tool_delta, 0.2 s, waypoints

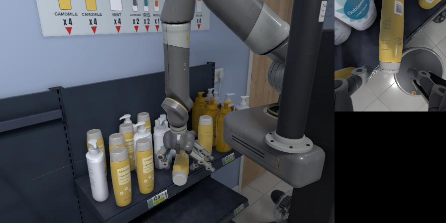R 35 507 804, 3 97 23, 99 0 -11, 75, tips 0 -51 176, 30 125 157, 0 48 178, -30 125 157. Base. Camera 601, -1 33 94, 100 3 0

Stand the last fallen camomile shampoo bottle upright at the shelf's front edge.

R500500552500500500476t500512500i500501500m500488500r500500500 B500500500
